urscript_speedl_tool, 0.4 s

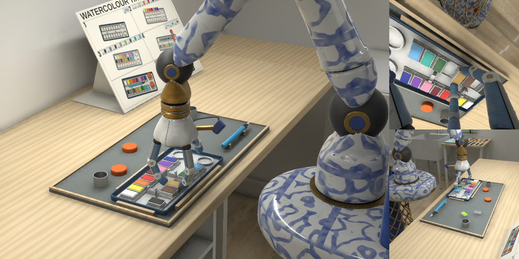R -38 679 1213, 1 100 0, -43 1 -90, 92, tips 0 -112 126, 21 12 147, -23 13 148. Base. Camera 716, 0 42 91, 100 0 0

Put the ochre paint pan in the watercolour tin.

speedl(in_tool([-0.001, 0.002, 0.004, 0.00, 0.00, 0.00]), a=5)
rq_move(116)
set_thumb([0.000, 0.000, 0.000])
set_index([0.000, 0.000, 0.000])
set_middle([0.000, 0.000, 0.000])
set_base([0.000, 0.000, 0.000])
